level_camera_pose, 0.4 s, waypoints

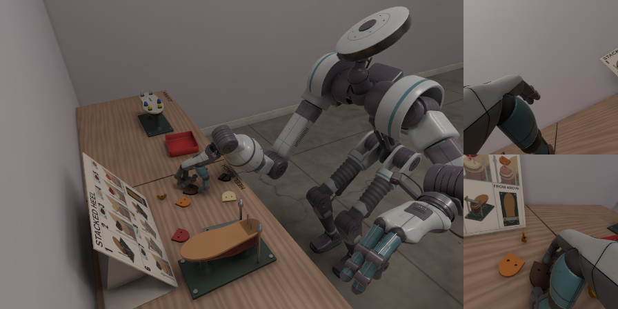R -180 751 877, -11 96 -26, -93 0 37, 36, tips 23 19 140, 23 96 142, 9 54 93. L 232 481 316, -50 78 -37, 63 62 47, 119, tips 21 14 152, 30 -130 154, 6 -130 154. Base. Camera 761, -2 56 83, 100 3 0
R455688469489596474407500537036t500500500i500500500m500500500 L558620329450578463563562547119t500500500i500500500m500500500 B500500500

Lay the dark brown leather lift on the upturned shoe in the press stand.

R455689469489596474407500537032t501503495i501497495
